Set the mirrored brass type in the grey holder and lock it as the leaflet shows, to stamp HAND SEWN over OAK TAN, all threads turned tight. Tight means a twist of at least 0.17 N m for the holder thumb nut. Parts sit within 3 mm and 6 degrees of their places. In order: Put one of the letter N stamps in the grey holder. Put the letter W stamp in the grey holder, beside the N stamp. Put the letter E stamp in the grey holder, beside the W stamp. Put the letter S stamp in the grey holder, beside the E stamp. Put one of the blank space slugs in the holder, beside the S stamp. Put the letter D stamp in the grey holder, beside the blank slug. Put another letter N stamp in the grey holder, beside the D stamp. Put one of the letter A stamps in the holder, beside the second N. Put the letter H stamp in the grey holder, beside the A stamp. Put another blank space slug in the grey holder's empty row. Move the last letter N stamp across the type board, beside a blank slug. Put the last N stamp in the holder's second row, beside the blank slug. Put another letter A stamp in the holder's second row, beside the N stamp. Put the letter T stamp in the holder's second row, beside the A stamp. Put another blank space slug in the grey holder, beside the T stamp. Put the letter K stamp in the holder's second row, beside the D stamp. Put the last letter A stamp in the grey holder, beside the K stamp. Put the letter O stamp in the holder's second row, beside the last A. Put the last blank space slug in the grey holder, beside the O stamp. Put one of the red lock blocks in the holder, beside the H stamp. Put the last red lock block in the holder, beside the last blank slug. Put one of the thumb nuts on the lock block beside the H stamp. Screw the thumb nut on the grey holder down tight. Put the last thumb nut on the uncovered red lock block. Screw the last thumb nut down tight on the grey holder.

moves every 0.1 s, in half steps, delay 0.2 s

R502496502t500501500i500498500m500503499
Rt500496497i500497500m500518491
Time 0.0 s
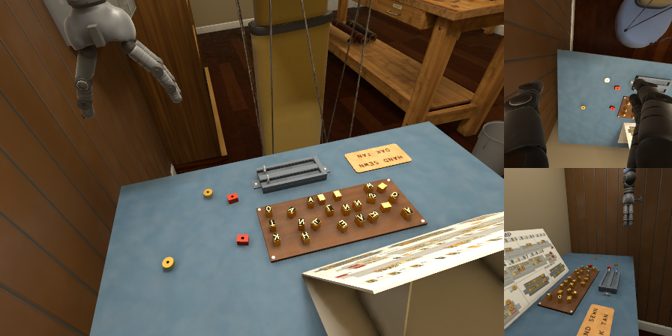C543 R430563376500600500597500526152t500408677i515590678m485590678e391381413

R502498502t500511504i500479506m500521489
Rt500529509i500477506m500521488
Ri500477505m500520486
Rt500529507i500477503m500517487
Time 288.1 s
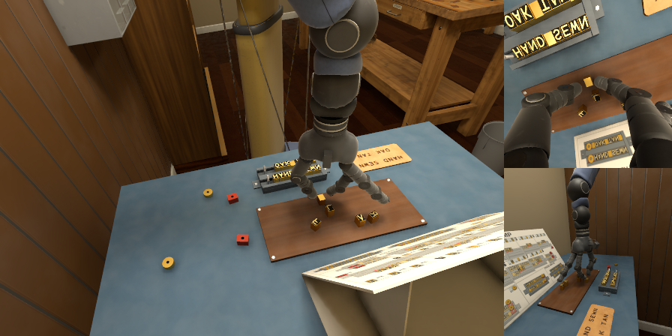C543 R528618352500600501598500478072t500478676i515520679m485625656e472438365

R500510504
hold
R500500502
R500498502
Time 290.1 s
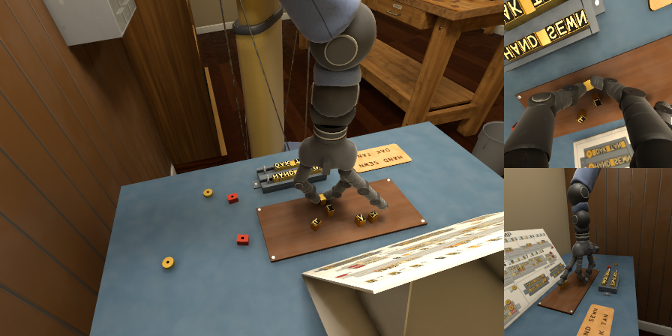C543 R528622352500600501597500478061t500486676i515513679m485625656e473442364

R499490506
R499492508
R497494512
R496496514
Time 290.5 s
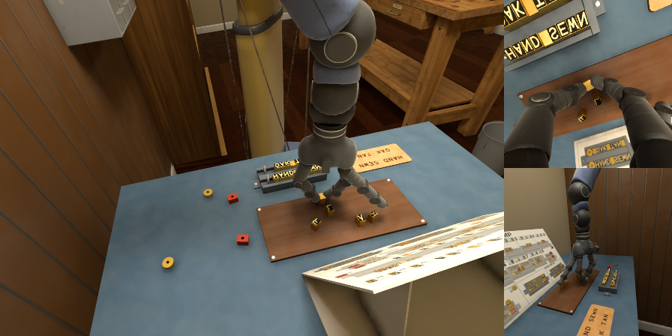C543 R528621352500600501597500478061t500486676i515513679m485625656e473441364

R497500512
R497502510
R497502508
R498502504
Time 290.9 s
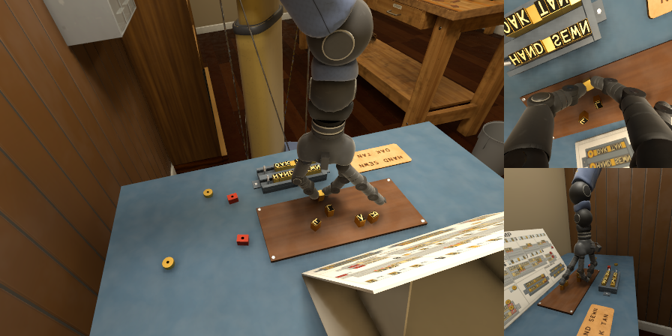C543 R527621354500600500597500478061t500486676i515513679m485625656e473440364

hold
hold
hold
Rt500489500i500510500
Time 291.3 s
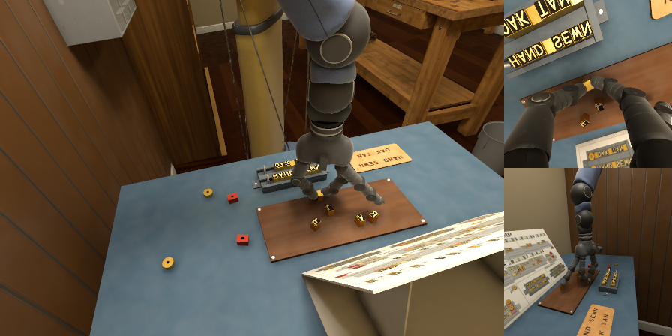C543 R527622355500600501597500478061t500486676i515513679m485625656e473441364

Rt500485499i500510499
Ri500510499
Rt500495500i500505500
Rt500503501i500500501
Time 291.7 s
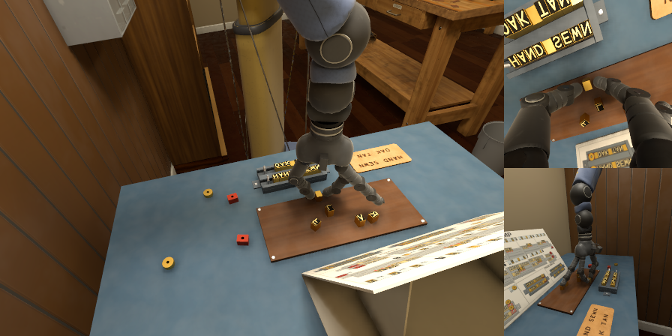C543 R527622355500600501597500478075t500476675i515520678m485625656e473441364

Rt500506501i500498500
Rt500505501
hold
hold
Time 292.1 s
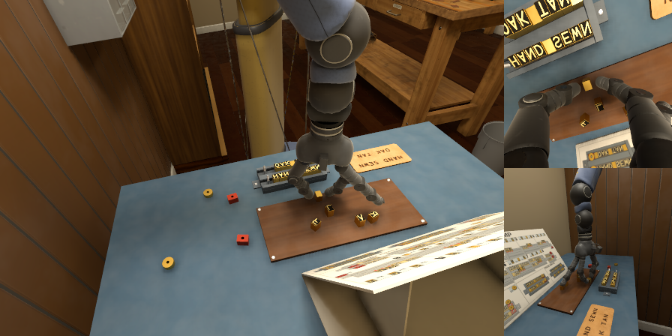C543 R527622355500600501597500478075t500476676i515522678m485625656e473441364

hold
R500484504
R500470504498498500500
R500462502498484500500
R502462504500466500500
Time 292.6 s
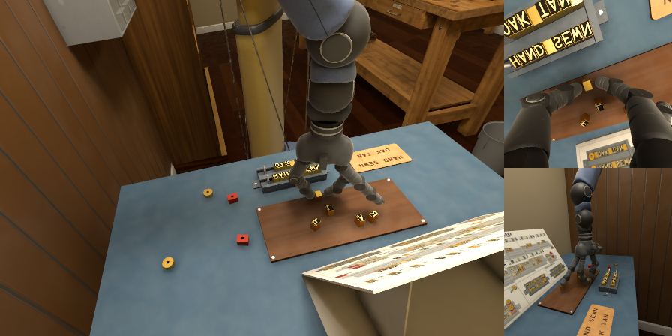C543 R527621355500600501597500478073t500478676i515521678m485625656e473440364

R503474504500446500500
R502486504500430500500
R502494504500418500500
R505496505500410500500
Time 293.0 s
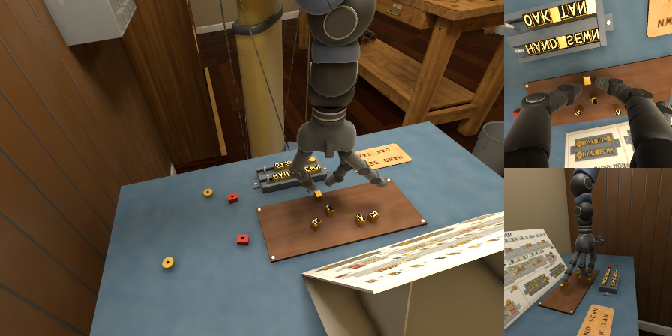C543 R528615355500600500600500502073t500478676i515521678m485625656e473434366

R505498505500410500500
R503498504500410500500
R503496504500416500500
R501498506500426500500
